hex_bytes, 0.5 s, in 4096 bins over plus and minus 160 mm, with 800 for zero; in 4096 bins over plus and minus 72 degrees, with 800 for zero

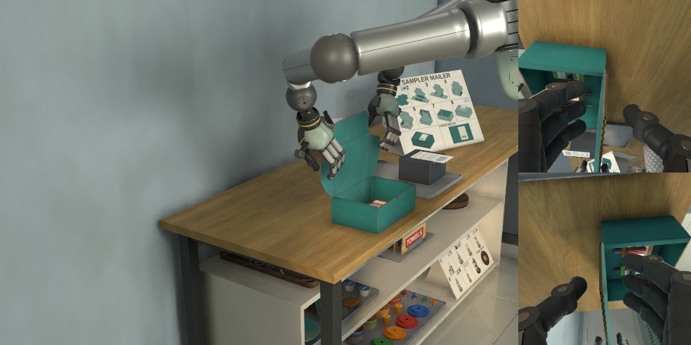R 326 552 1873, -24 91 -35, 79 -3 -61, 36, tips 0 -27 145, 23 26 146, 0 26 146, -23 26 146. L 152 551 1659, 27 91 32, -79 2 61, 37, tips 0 28 145, 23 -27 147, 0 -27 147, -23 -26 147. Base. Camera 1473, -1 32 95, 100 4 0

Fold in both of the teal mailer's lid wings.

800800800800800800C108008397FF8007CA7FD8007D57FF8007C87FF80B81D80A800800800BF68007DA7FF800835801800835801800835801800800800
